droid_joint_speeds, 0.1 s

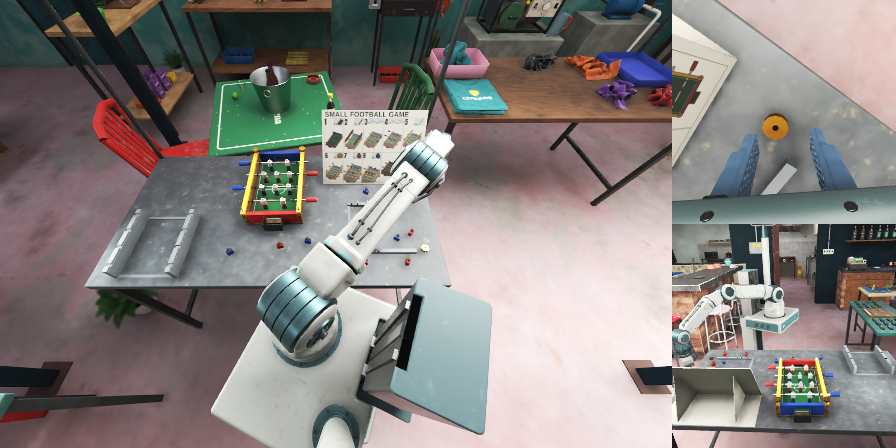R joints 111 74 19 49 -21 60 23, -96 -674 64, 1 0 -100, -89 46 -1, 44. Torso joints 593. Base. Head -67 56. Camera -49 84 813, 22 -51 -83, -92 -39 0

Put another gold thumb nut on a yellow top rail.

[-0.03, -0.02, 0.01, 0.09, -0.11, -0.09, -0.25, 0.60, 0.000, 0.000, 0.000, 0.00, 0.00, 0.00]
